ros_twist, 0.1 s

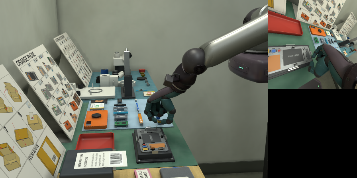R 463 224 44, -1 1 -100, 76 -65 -1, 6, tips 17 32 106, 18 62 108, 7 44 74, -10 40 66, -21 39 59. Base. Camera 589 1148 406, -5 -97 -25, -100 6 -2

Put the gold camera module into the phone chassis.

twist: {linear: {x: -0.015, y: -0.125, z: -0.003}, angular: {x: 0.00, y: 0.00, z: 0.81}}
gripper: {position: 0.006}
thumb: {thumb_x: 0.000, thumb_y: 0.000, thumb_z: 0.000}
index: {index_x: 0.000, index_y: 0.000, index_z: 0.000}
middle: {middle_x: 0.000, middle_y: 0.000, middle_z: 0.000}
ring: {ring_x: 0.000, ring_y: 0.000, ring_z: 0.000}
little: {little_x: 0.000, little_y: 0.000, little_z: 0.000}
cmd_vel: {linear: {x: 0.000, y: 0.000}, angular: {z: 0.00}}
